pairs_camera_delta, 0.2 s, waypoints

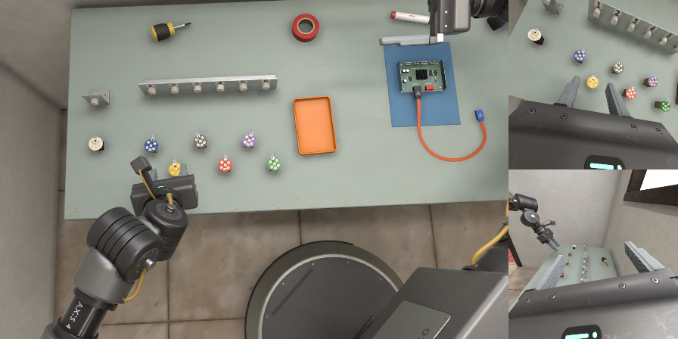R 211 -265 703, -100 5 6, -6 -98 -18, 110. L -169 7 882, -11 -42 90, 98 -17 4, 48. Camera 964, 0 -19 -98

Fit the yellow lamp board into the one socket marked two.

R: position x=+0 y=+1 z=+0 | L: position x=+0 y=-1 z=+4 rotation rx=+0.1 ry=+0.0 rz=+0.0
